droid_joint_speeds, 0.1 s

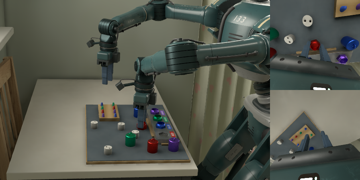R joints 91 42 -99 87 -89 82 -110, 518 -226 119, -1 0 -100, -43 -90 0, 40. L joints 87 12 -110 95 -95 70 -117, 408 0 34, 0 0 -100, -35 -94 0, 32. Torso joints 356. Base. Camera 625 1305 622, -13 -93 -33, -99 12 5

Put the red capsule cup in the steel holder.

[0.00, 0.00, 0.00, 0.01, 0.00, 0.00, 0.00, 0.63, 0.12, 0.00, 0.10, 0.02, 0.19, 0.17, -0.05, 0.80, 0.000, 0.000, 0.000, 0.00]
